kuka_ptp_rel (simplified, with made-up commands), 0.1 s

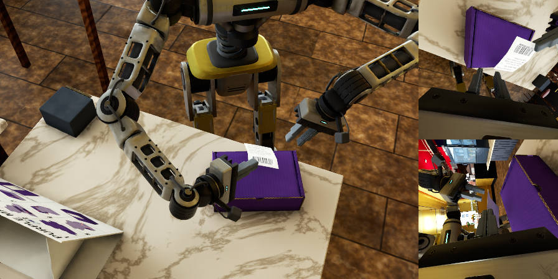R joints 56 36 -63 68 -38 87 -17, 438 -83 164, -42 89 -20, 26 -9 -96, 0. L joints 88 40 -92 111 -78 66 54, 385 49 166, -10 -42 -90, -21 -88 43, 25. Torso joints 424. Base. Camera 947 -322 987, -59 15 -80, 22 97 2

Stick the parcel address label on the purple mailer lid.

R: PTP_REL {A1 -0.05, A2 0.13, A3 0.03, A4 0.19, A5 0.02, A6 -0.05, A7 0.00}
L: PTP_REL {A1 0.05, A2 -0.02, A3 0.00, A4 0.12, A5 -0.06, A6 -0.01, A7 0.16}
SET_base({forward 1.5, left -0.1, turn_left 0.51})
